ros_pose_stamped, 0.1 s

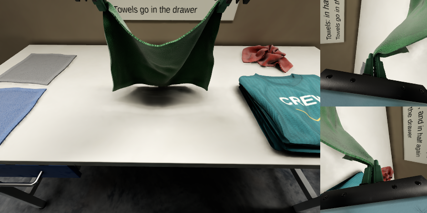R 696 -164 1114, 63 2 -78, 78 -1 63, 3. L 702 157 1117, 63 -1 -78, -78 2 -63, 4. Base. Head 0 46. Camera 223 0 1216, 70 0 -72, 0 -100 0
right_pose: {position: {x: 0.6963, y: -0.1636, z: 1.1142}, orientation: {x: 0.669, y: 0.664, z: 0.243, w: 0.229}}
right_gripper: {position: 0.0027}
left_pose: {position: {x: 0.7022, y: 0.1572, z: 1.1169}, orientation: {x: -0.659, y: 0.675, z: -0.236, w: 0.235}}
left_gripper: {position: 0.0039}
base: {forward: 0.0000, left: 0.0000, turn_left: 0.000}
head: {pan: 0.000, tilt: 0.801}

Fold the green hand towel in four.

right_pose: {position: {x: 0.7149, y: -0.1636, z: 1.1309}, orientation: {x: 0.668, y: 0.657, z: 0.253, w: 0.241}}
right_gripper: {position: 0.0001}
left_pose: {position: {x: 0.7198, y: 0.1582, z: 1.1326}, orientation: {x: -0.653, y: 0.669, z: -0.251, w: 0.250}}
left_gripper: {position: 0.0015}
base: {forward: 0.0000, left: -0.0002, turn_left: 0.000}
